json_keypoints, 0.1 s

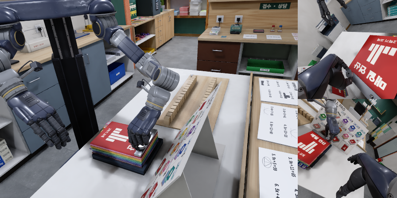R 605 -79 201, 1 0 -100, 73 69 0, 96, tips 15 -12 123, 21 106 124, 4 106 125, -13 107 122, -28 104 102. L 630 179 87, 3 0 -100, -34 94 -1, 10, tips 15 -29 124, 16 -64 125, 7 -45 63, -10 -43 56, -22 -42 51. Base. Camera 1156 34 562, -83 29 -48, 36 93 -6
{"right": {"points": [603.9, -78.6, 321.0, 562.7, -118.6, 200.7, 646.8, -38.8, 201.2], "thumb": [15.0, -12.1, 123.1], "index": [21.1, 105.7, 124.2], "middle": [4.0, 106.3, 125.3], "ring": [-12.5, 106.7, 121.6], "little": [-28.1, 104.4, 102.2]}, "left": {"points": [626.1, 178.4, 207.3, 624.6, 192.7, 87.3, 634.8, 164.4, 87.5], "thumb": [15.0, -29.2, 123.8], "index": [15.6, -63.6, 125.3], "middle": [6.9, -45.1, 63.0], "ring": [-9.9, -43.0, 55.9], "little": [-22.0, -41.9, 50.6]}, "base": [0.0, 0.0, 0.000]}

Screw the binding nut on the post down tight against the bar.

{"right": {"points": [603.8, -78.4, 321.0, 562.6, -118.6, 200.8, 646.8, -38.8, 201.2], "thumb": [14.9, -12.0, 123.1]}, "left": {"points": [626.0, 178.7, 207.5, 624.4, 188.4, 87.5, 631.6, 169.7, 87.6], "thumb": [16.0, -39.2, 120.8], "index": [17.6, -50.6, 121.3], "middle": [6.9, -45.2, 63.1], "ring": [-10.0, -43.3, 55.9], "little": [-21.6, -41.9, 50.5]}, "base": [-0.1, 0.1, 0.000]}
